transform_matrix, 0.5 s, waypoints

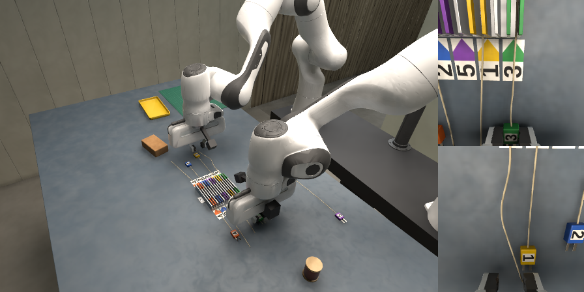R 689 -212 25, 0 0 -100, 100 8 0, 26. L 663 136 18, 0 0 -100, -100 -9 0, 15. Camera 997 544 642, -37 -71 -60, -89 46 0
right matrix: -0.077 0.997 0.003 0.689 0.997 0.077 -0.002 -0.212 -0.002 0.003 -1.000 0.025; gripper: 0.026
left matrix: 0.091 -0.996 0.005 0.663 -0.996 -0.091 0.002 0.136 -0.002 -0.005 -1.000 0.018; gripper: 0.015

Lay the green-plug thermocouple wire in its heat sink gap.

right matrix: -0.074 0.997 0.002 0.691 0.997 0.074 -0.002 -0.242 -0.002 0.002 -1.000 0.030
left matrix: 0.090 -0.996 0.005 0.663 -0.996 -0.090 0.002 0.136 -0.002 -0.005 -1.000 0.018; gripper: 0.000
